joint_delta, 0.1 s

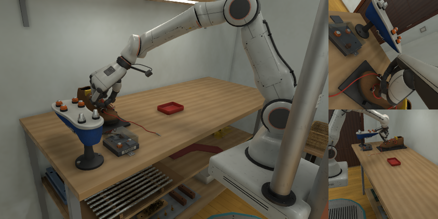R joints -29 23 93 30 48 -120, 610 405 87, 38 3 -92, -18 98 -4, 0, tips 24 59 154, 26 79 156, 10 62 94, -14 58 84, -30 58 76. Torso joints 390. Base. Camera -268 726 445, 75 -55 -37, -58 -82 4

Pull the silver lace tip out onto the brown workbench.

R499493500493505507500t500503499i500498499m500501498r499502498l500500499 B500500500
